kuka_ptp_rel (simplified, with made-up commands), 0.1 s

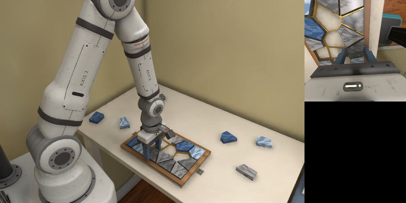R joints 2 27 142 1 11 -103, 382 -8 36, 0 0 -100, -98 -18 0, 56. Torso joints 556. Camera -22 -525 729, 51 64 -57, 77 -64 -3

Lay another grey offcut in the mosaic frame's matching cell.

PTP_REL {A1 0.00, A2 0.33, A3 -0.23, A4 0.04, A5 -0.03, A6 -0.55}
GRIP(71.4)
